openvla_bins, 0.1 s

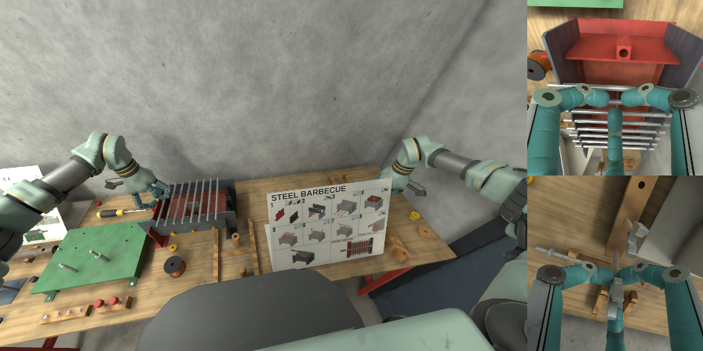R 472 82 734, 0 69 72, -100 0 1, 5, tips 0 -11 131, 9 6 132, -7 5 132. L -376 87 655, 17 68 72, -64 -48 60, 16, tips 0 16 133, 14 -8 133, -14 -8 133. Base. Camera 1522, 0 -69 -72

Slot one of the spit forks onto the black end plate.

125 115 123 128 118 117 16 128 128 128 128 128 128 128 128 128 128 128 128 128 128 128 28 128 128 128 128 128 128 128 128 128 128 128 128
